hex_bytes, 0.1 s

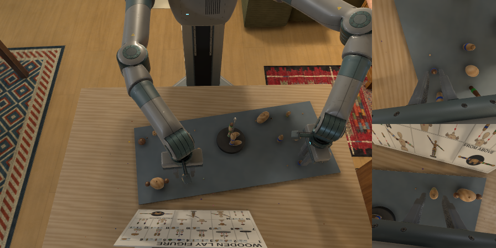R -60 979 329, 0 100 0, -100 0 -7, 44. L 395 1027 397, 0 100 0, -6 0 100, 26. Base. Camera 1089, -5 88 48, 100 6 0

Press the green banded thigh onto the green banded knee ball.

800800800800800800A7480080983F800800800CB1800800800
